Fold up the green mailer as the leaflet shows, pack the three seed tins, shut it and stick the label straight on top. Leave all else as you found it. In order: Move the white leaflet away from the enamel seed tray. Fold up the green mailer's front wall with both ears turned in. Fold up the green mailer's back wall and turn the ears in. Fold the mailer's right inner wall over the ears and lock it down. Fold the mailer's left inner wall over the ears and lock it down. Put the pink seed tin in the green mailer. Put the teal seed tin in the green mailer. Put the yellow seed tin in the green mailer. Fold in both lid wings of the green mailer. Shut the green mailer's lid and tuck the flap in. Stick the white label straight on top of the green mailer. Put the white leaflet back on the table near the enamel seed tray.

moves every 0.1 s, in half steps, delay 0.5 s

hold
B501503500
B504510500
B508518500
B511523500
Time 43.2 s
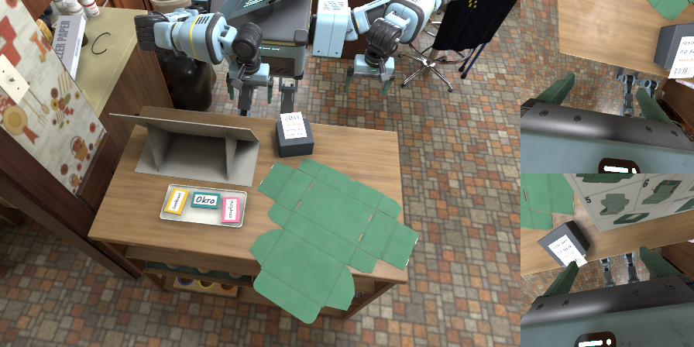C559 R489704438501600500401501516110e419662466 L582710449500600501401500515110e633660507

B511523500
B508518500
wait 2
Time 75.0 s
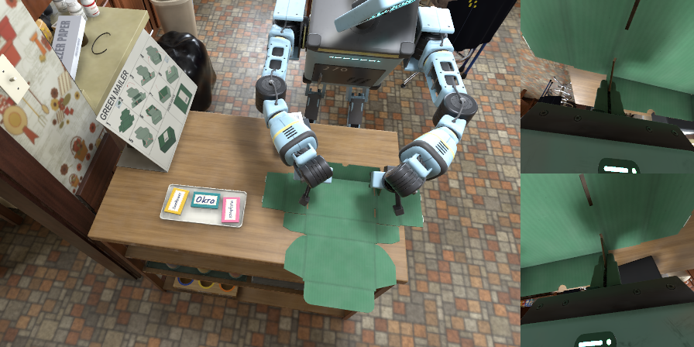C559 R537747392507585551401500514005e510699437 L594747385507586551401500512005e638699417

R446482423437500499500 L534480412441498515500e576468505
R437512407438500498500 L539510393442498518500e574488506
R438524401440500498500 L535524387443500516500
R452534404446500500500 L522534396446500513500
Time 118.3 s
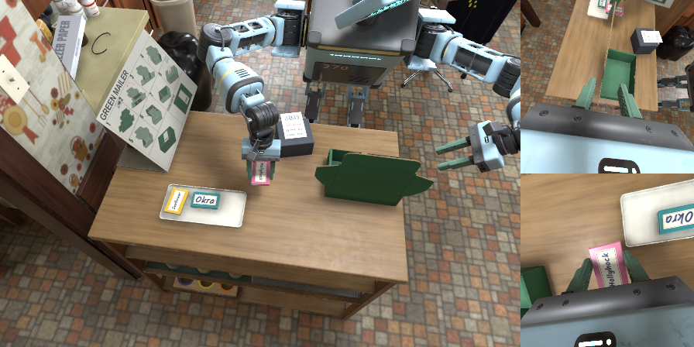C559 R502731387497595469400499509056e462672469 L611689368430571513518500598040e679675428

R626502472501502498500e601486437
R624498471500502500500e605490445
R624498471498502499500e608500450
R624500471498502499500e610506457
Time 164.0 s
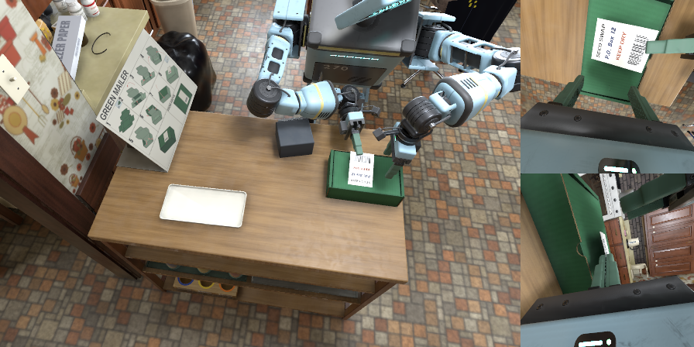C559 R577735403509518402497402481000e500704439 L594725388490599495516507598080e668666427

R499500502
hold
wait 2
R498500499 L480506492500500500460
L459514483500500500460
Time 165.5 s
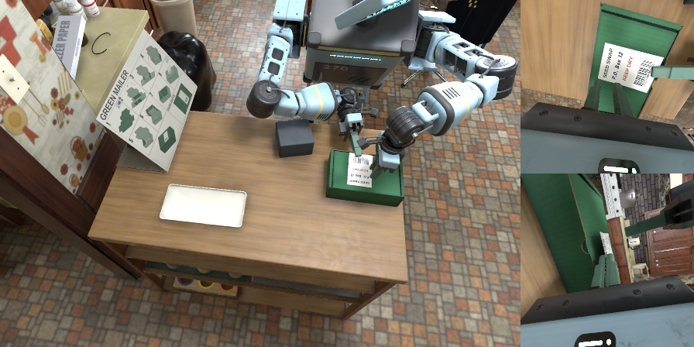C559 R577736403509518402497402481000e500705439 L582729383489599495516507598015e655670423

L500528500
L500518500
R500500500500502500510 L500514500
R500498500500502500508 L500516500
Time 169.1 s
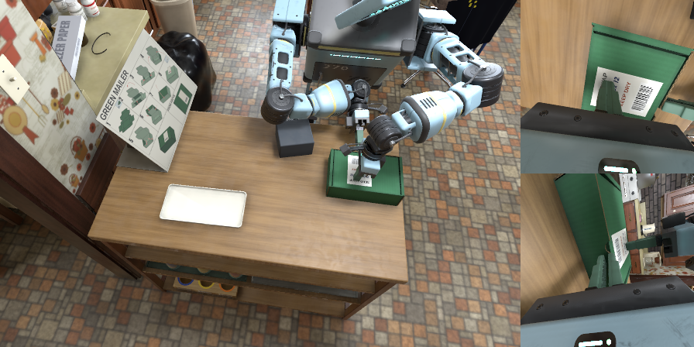C559 R581742412497534406494406467006e511711438 L574740387488599493516509598000e651673421

L507516550
L507516550e509492505
L509516547
L506516533
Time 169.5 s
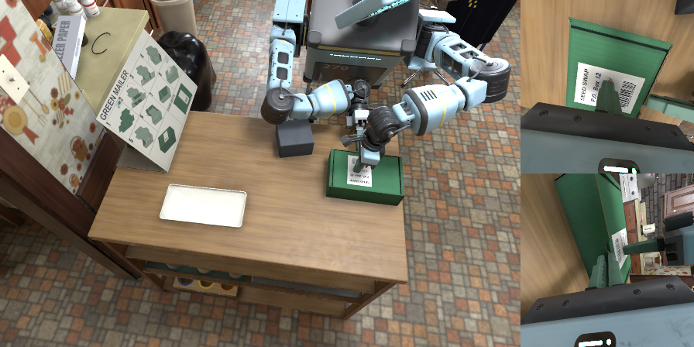C559 R581742412497534406494406467006e511711438 L575741394488599493516509598000e654671422

L504516520
hold
hold
R497470491518486491534 L507468511
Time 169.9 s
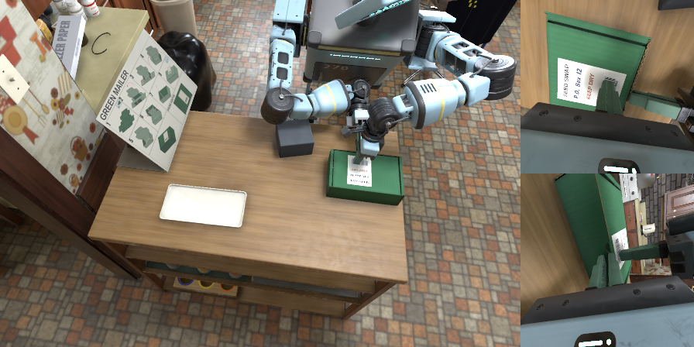C559 R581742412497534406494406467006e511712438 L576741403488599493516509598000e657668423

R493440487534474479540 L517424507504500499540
R484422485534478471535 L545410491500500506540e557468526
R471422478529490467500 L578430484500502508540e587482531
R436422455521514467500 L611454486501502504540e604502534
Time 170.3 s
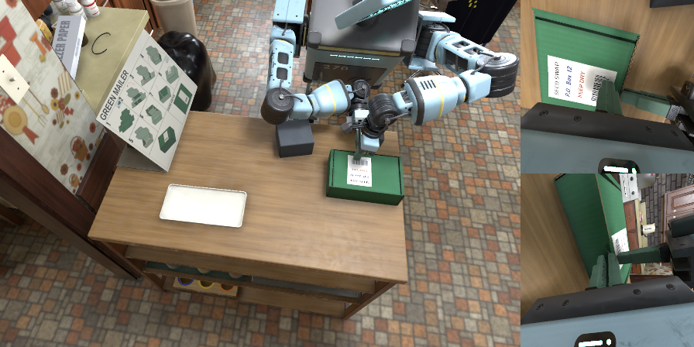C559 R581742412497534406494406467006e511712438 L577741405488599493516509598000e657668424

R416424447518528464500 L612464489502504507540e607512539
R415426471516528461500 L603458478499504510538e599528537
R406426479514530460500 L603460478497502510500e591540537
R395428486512530462500 L604462476497500510500e581534542
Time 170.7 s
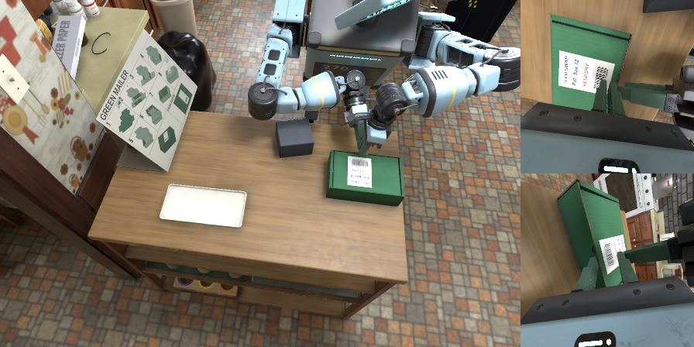C559 R581730412520552417488417446046e493705442 L581726403483598492515511598017e668663428

R384428496512530462500 L596464475497502510500
R368432507514528460500e408490580 L557476484
R352442519514528460500e403490602 L520492496
R333456532514530460500
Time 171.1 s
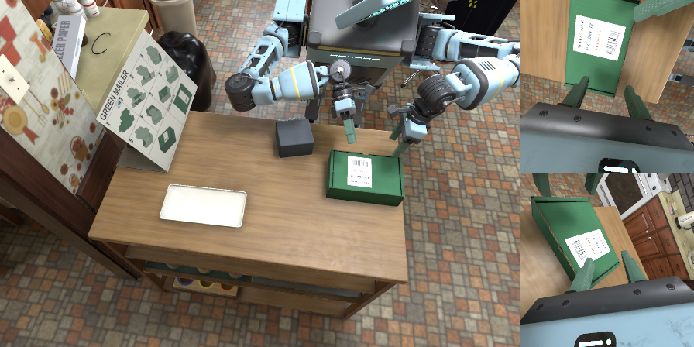C559 R563713403520557420456432441050e476703450 L605717400477597492516512598078e690669437

R328470549514530462500
R339478565513528464500
R358480580513526466500
R380482589513526466500
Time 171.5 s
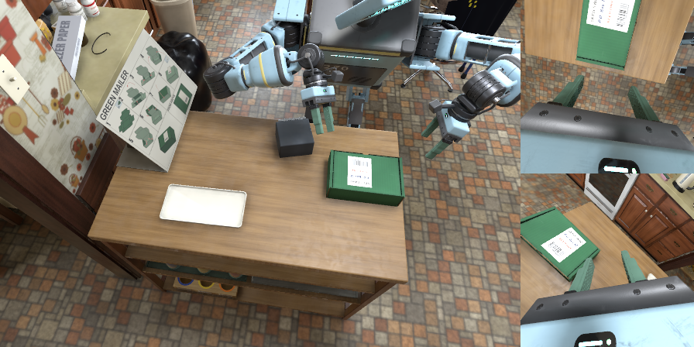C559 R537698403520559422427455448050e457701467 L621711395472595491516514598080e700672443

R402482593513526466500
R422482597513526466500
R437480602513526464500e528454668
R448480599514528462500e538474642
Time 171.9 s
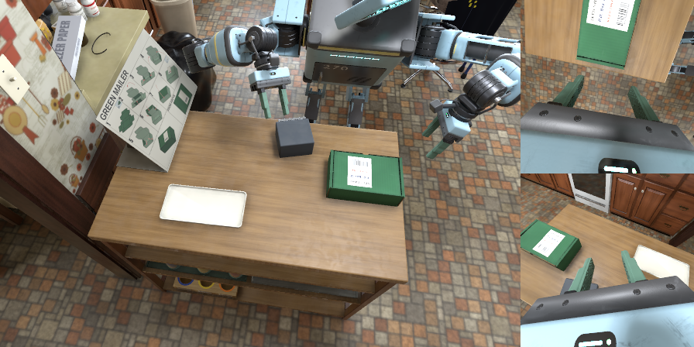C559 R505692413520561423410480461050e442702492 L621711396472596491517514598080e700672443

R450480587514530460500
R441480568516530461500
R418478548514528460500
R417484533513524466500
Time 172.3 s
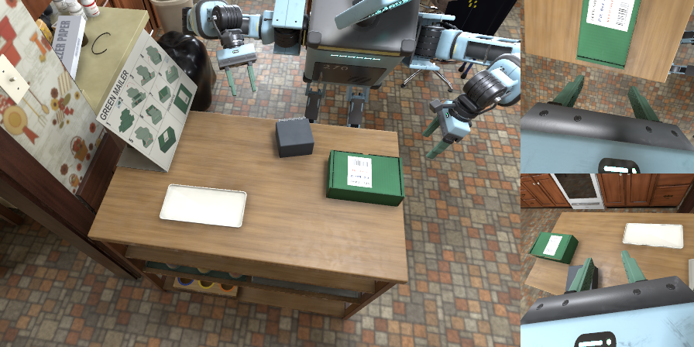C559 R483688433521562425403507478050e439694532 L621711396472596491516514598080e700672443

R451492516508512481500
hold
R501502498
hold
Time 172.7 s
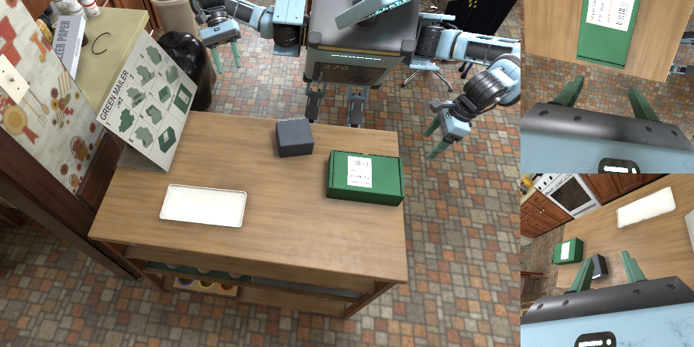C559 R472683452523563426407536502050e447690557 L621711396472596491516514598080e700672443

Re495508494
Re490520486
R501500498e484530476
Re484532472
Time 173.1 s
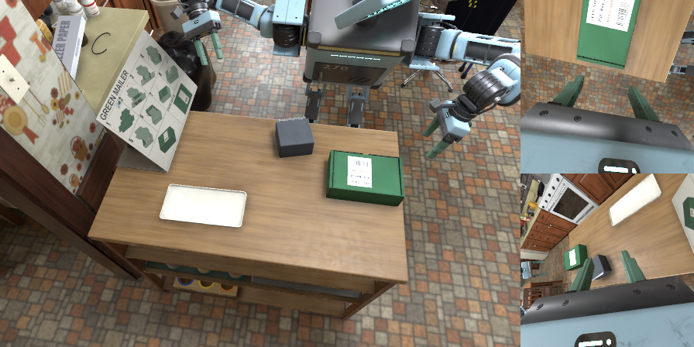C559 R461681456526563427415550513050e449689560 L621711396472596491516514598080e700672443

R500498500500502500500e486530477
Re488526477 L500500500
Re489524476
Re490522478
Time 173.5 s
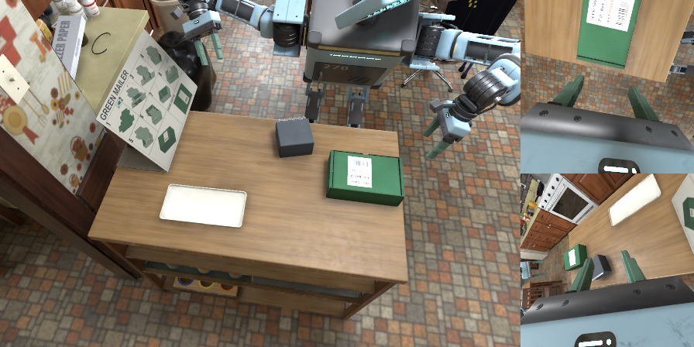C559 R461681456525563427414550513050e447693558 L621711396472596491516514598080e700672443

Re490520478
Re490518478
Re492518479 Le502502501
Re492514479
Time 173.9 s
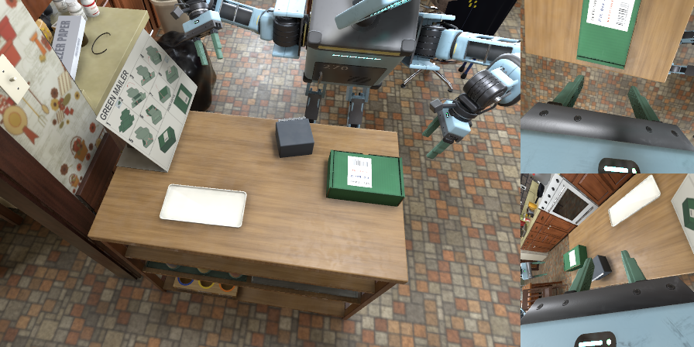C559 R461681456525563427415550514050e445697554 L621711396472596491516514598080e700672443

Re495514482 Le500498500
Re495516482
Re496514480
Re496512480
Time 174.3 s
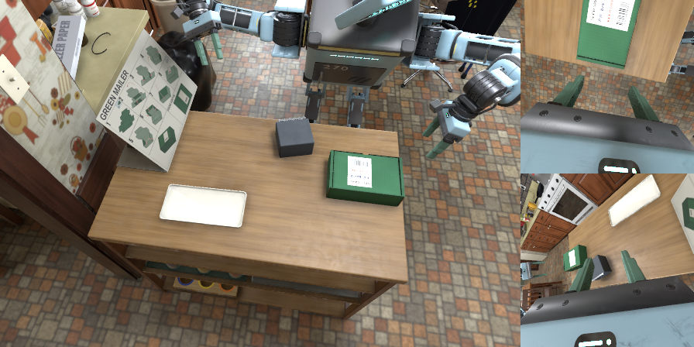C559 R461681456525563427415550514050e443703548 L621711396472596491516514598080e700673442

hold
Re498508487
hold
hold
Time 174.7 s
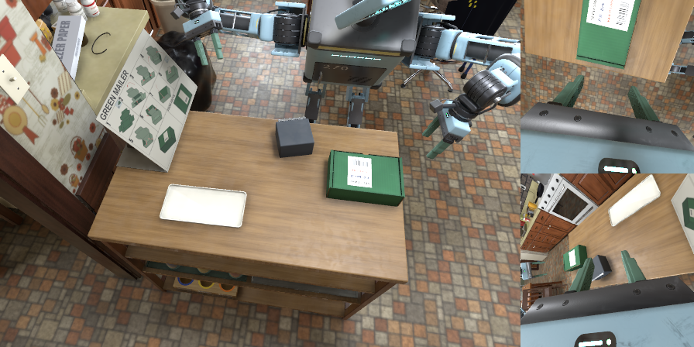C559 R461681456525563427415550514050e442706544 L621711396472596491516514598080e700672442

hold
hold
B500499500
B499495500
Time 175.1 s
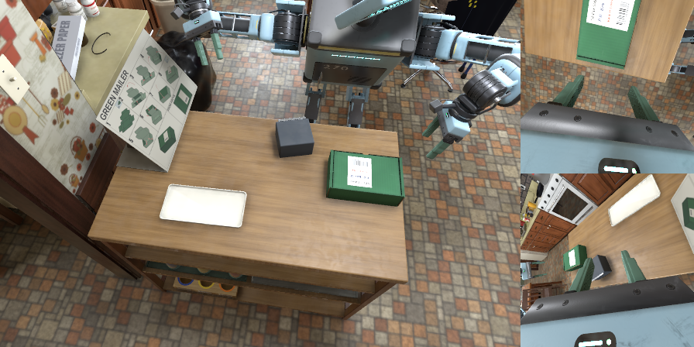C559 R461681456525563427415550514050e441708542 L621711396472596491516514598080e700672442

B499489500
B499482500
R496502501500500500500 B499476500
B498471501
B498468501
